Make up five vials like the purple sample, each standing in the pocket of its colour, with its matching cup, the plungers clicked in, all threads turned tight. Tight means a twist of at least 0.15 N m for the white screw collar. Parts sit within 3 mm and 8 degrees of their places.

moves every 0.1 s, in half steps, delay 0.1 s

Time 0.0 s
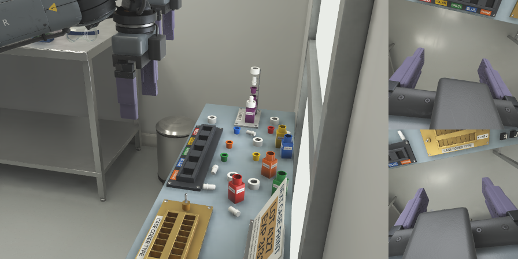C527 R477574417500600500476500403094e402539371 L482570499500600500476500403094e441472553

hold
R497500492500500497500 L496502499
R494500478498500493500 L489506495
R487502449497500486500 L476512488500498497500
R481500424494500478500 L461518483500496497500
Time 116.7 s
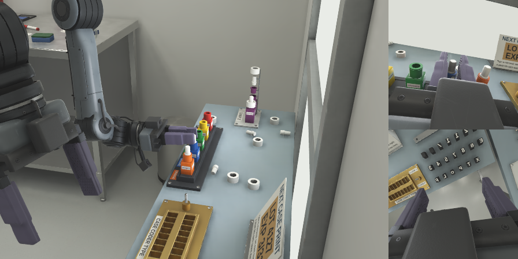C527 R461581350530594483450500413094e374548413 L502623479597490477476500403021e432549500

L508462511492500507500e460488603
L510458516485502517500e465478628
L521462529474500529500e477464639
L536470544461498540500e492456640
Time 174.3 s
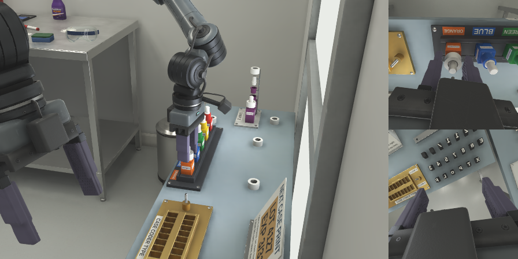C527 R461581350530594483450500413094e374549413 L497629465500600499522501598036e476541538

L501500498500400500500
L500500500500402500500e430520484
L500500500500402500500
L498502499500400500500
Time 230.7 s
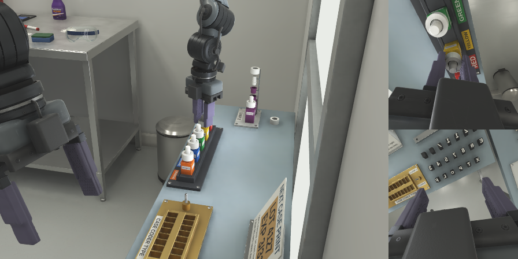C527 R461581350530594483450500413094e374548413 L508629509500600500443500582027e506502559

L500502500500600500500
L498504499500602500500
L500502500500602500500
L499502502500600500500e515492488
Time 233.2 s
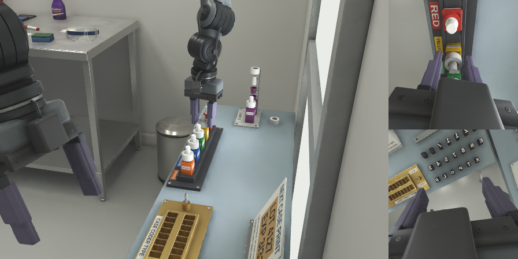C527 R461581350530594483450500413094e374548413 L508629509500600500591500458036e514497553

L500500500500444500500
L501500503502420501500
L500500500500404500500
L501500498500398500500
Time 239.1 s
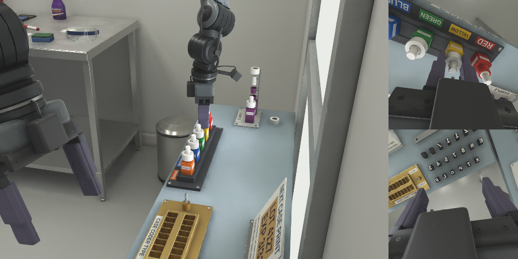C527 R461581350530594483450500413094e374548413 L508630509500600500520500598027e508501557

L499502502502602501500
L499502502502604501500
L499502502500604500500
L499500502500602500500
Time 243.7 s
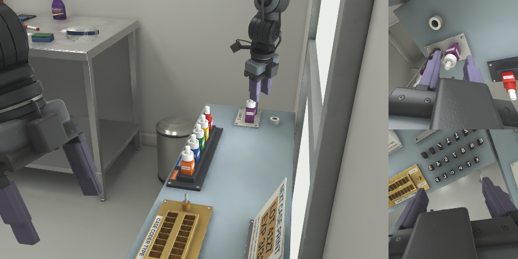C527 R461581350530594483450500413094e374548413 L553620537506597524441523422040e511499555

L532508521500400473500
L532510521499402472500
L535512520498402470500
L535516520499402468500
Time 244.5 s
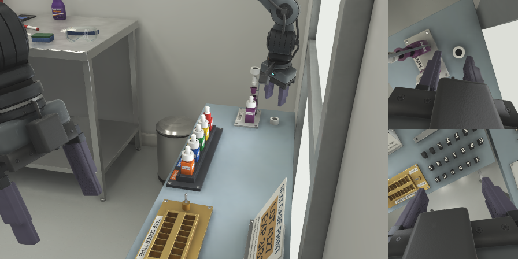C527 R461581350530594483450500413094e374548413 L566627545508594532575516436040e510510546

L499554502498428474500e467564465
L495542502499458484500e476544472
L499526502500482491500e487522482
Le496510491
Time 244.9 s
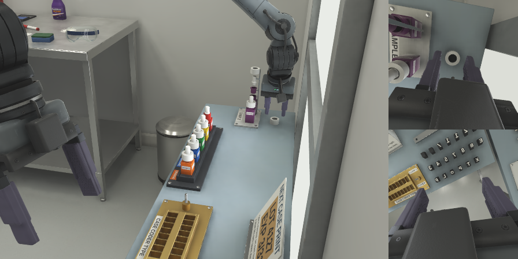C527 R461581350530594483450500413094e374548413 L567638545508594534597500476040e505523537

hold
hold
L500506500
L500516500
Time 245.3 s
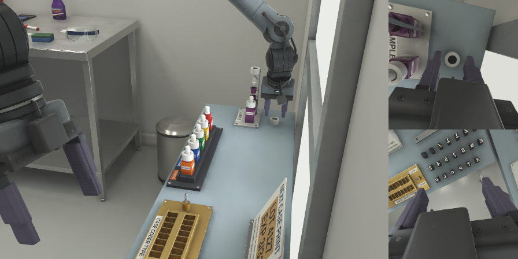C527 R461581350530594483450500413094e374548413 L567639545509594534597500476040e504524537

L501522498e498516474
L501524498e500516470
L498520499e504510475
L501512498500500500500e504506479
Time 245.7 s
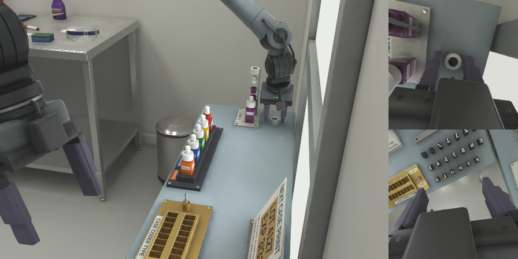C527 R461581350530594483450500413094e374548413 L566643545509594534597500476040e504526532

L502504501e502502488
Le502500496
hold
L500500500500500500475
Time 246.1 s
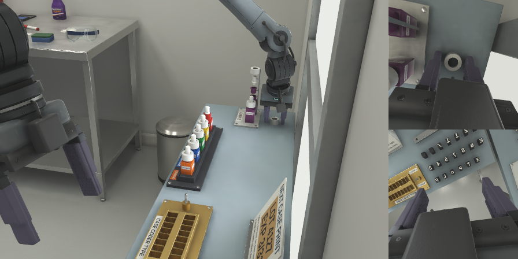C527 R461581350530594483450500413094e374548413 L567644545508594534597500476040e505526529

hold
hold
hold
hold
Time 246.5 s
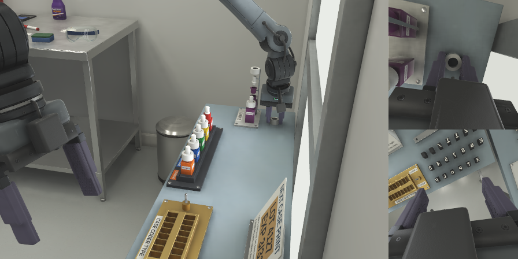C527 R461581350530594483450500413094e374548413 L567644545508594534597500476027e505526529

hold
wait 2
L500486500500502500500
L498468499500504500500e483492554
L499442502498510504500e469488576
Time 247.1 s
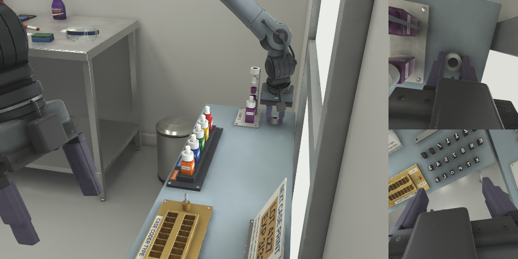C527 R461581350530594483450500413094e374548413 L567642544509594534597500475027e505526531

L497420501497516505500e462484582
L492416498498520504500e459484574
L479426493496522503500e459486562
L451442481495524504500e447492558
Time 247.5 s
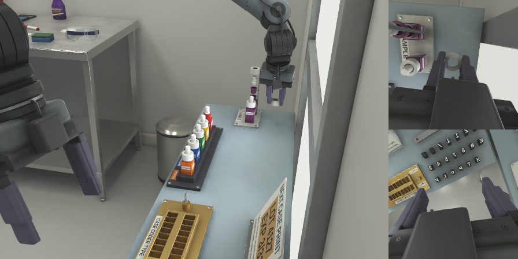C527 R461581350530594483450500413094e374548413 L565626544511594531593501463027e497523548

L430454475496528507500e441492557
L415468469496532507500
L411476467495534504500
L408486465495534504500
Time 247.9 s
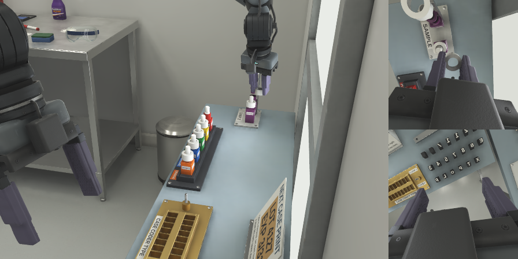C527 R461581350530594483450500413094e374548413 L550616538514596526582503443027e485520561

L404492463497534505500
L404498463498532504500
L406502464496530503500
L408508465496526503500
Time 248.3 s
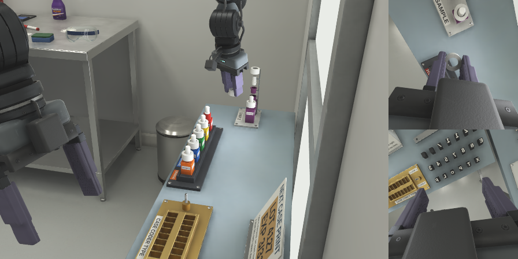C527 R461581350530594483450500413094e374548413 L526614529518597519563503422027e475511573

L414516466499522502500
L440528476500514500500
L468538488498508499500
L488540496
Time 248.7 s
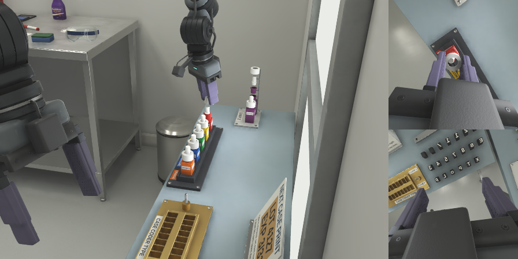C527 R461581350530594483450500413094e374548413 L512620524520597516553503415027e471511575

L498534499e501514489
L500520500
hold
hold
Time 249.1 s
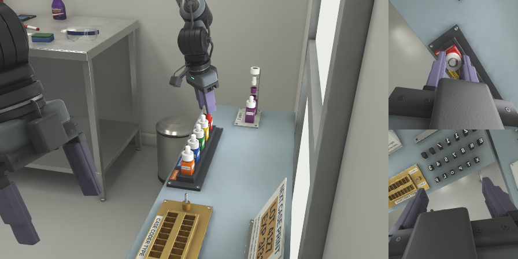C527 R461581350530594483450500413094e374548413 L512625523520597515553503415027e471513573

hold
L502500501
L504504502
L504506502
L502506501
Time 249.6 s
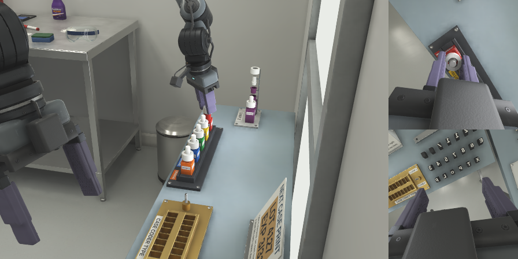C527 R461581350530594483450500413094e374548413 L513625524520597515553503415027e471513573

L498506499
L496504498
L496504500
L497504501
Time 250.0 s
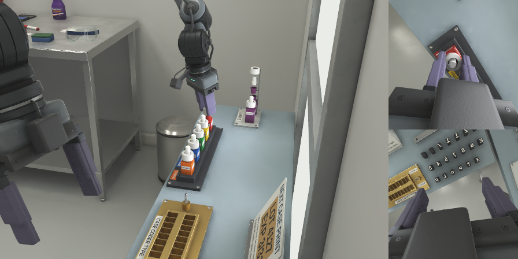C527 R461581350530594483450500413094e374548413 L512626524520597516553503415027e471513573

hold
hold
hold
L501504498504502493500
L501506498505502487500
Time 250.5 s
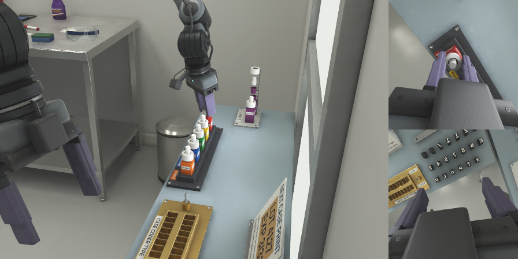C527 R461581350530594483450500413094e374548413 L512627524520597516553503415027e470514573

L500508500503500486500
L501508503503504490500
L499504502501530494500
L500506500501558498500
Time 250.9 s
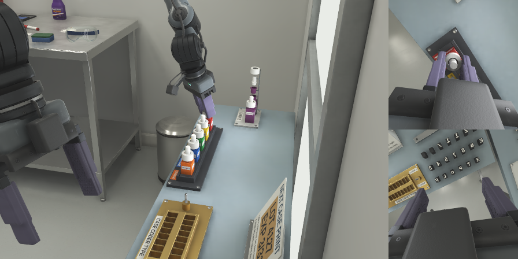C527 R461581350530594483450500413094e374548413 L512628523529594518551500414027e471513573

L502506501500584500500
L500506500500600500500
L500506500500606500500
L499506497502608501500
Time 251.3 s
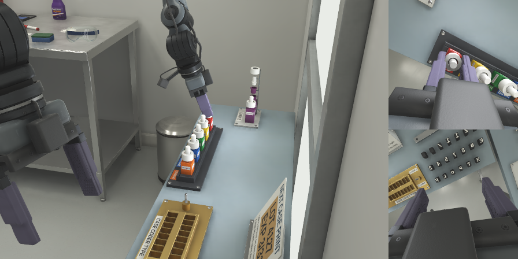C527 R461581350530594483450500413094e374548413 L512628523535594498495500400027e479504576

L499504497502610501500
L498504499500608500500
L498504499500608500500
L498504499501608498500
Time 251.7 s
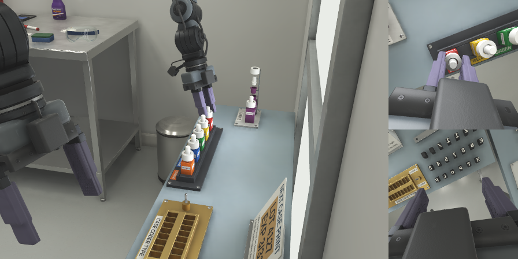C527 R461581350530594483450500413094e374548413 L512628523522594473424500436027e485496577

L498504499501608498500
L497504501502608501500
L497504501502608501500
L497504501500608500500
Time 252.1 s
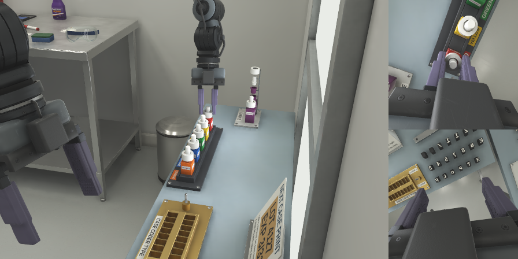C527 R461581350530594483450500413094e374548413 L512628523496594465401500512027e491496574

L497504501500608500500
L497504501501608498500
L498504504501608498500
L498502504500608500500
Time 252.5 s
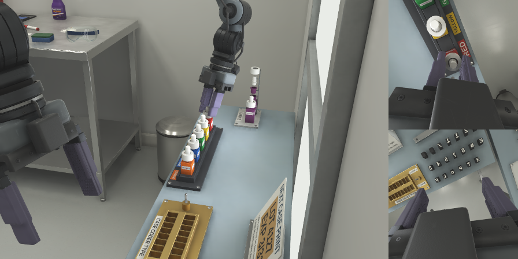C527 R461581350530594483450500413094e374548413 L511628523470594482450500586027e500504563

L499502502500608500500
L501502503500608500500
L501502503500608500500
L501502503500608500500
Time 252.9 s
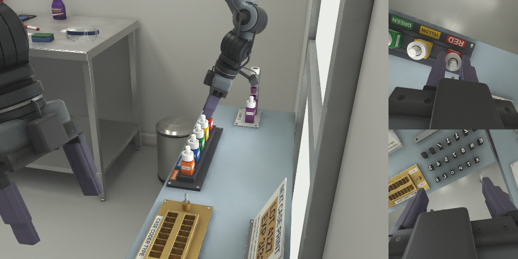C527 R461581350530594483450500413094e374548413 L511628523467594510529501596027e506508554

L501502503500610500500e521502473
L501502503500610500500
L503502504500608500500
L502500501500604500500
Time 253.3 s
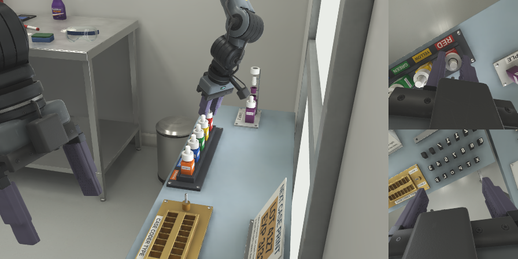C527 R461581350530594483450500413094e374548413 L511629524482594529585500552027e509508550

L502500501500592500500
L502500501500572500500
L502500501502540501500
hold
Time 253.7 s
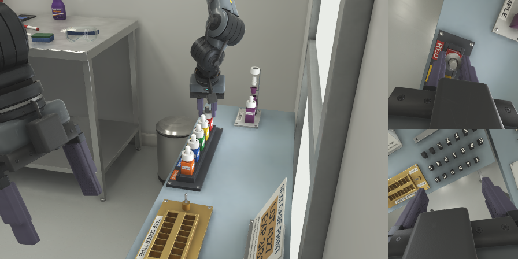C527 R461581350530594483450500413094e374548413 L512629524505594534599500486027e509507551

L502500501500502500500
hold
hold
L500500500500500500510
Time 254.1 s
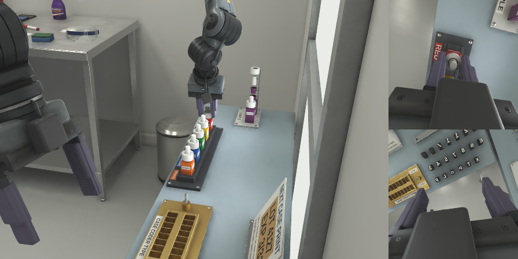C527 R461581350530594483450500413094e374548413 L512629524506594534598500480027e509507551

L500500500500500500509
hold
hold
hold
hold
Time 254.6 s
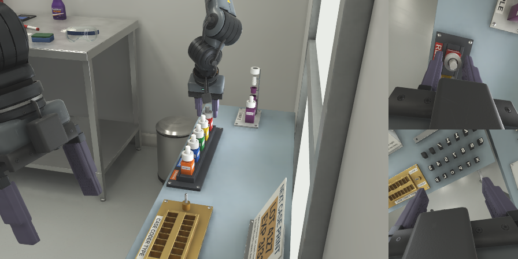C527 R461581350530594483450500413094e374548413 L512629524506594534598500480036e509507551

L500500500500496500500
L500500500498472499500
L500502500496442500500
L498502499493418501500
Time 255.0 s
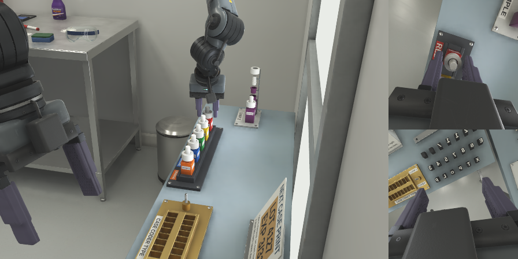C527 R461581350530594483450500413094e374548413 L512629524502594533600500496036e509507551

L498500499492404498500
L497500501493398496500
L498500499495396497500
L500500500496396495500
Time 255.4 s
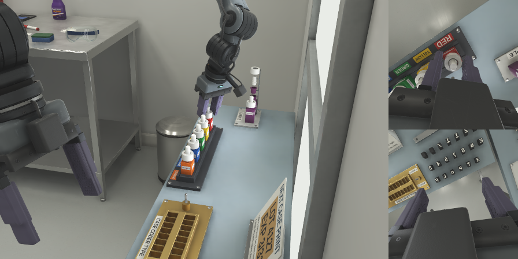C527 R461581350530594483450500413094e374548413 L511629524482596521577500564036e507506554

L501500498497398494500
L500500500497398492500
L501500498499396493500
L500500500499396493500
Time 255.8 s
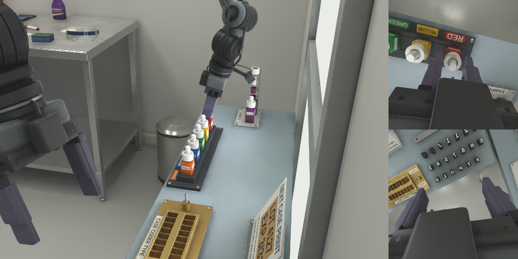C527 R461581350530594483450500413094e374548413 L511629523478597500498500600036e502503562

L501502498502396492500
L500502500504396493500
L501500498504396493500
L500500500505398496500e488484519
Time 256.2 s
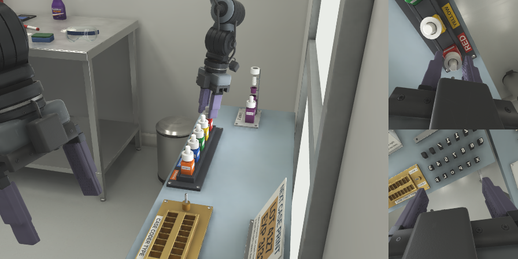C527 R461581350530594483450500413094e374548413 L512629523487599489434500575036e498500567

L500502500506398497500
L503500499506396497500
L500500500507396499500
L500500500506396501500
